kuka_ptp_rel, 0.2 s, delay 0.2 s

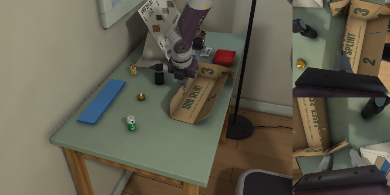R joints 1 62 -6 96 21 29 71, 508 -156 45, 0 17 -99, 100 1 0, 51. L joints -11 49 14 91 49 30 52, 485 22 67, 1 -38 -92, -100 8 -5, 2. Torso joints 713. Base. Camera 282 862 620, 32 -75 -58, -93 -35 -6

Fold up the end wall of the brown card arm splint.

R: PTP_REL {A1 -1.63, A2 1.29, A3 -0.24, A4 -3.09, A5 -3.38, A6 3.84, A7 -11.14}
R: GRIP(52.4)
L: PTP_REL {A1 0.00, A2 0.10, A3 -0.05, A4 -0.10, A5 -0.10, A6 0.05, A7 0.11}
L: GRIP(0.3)
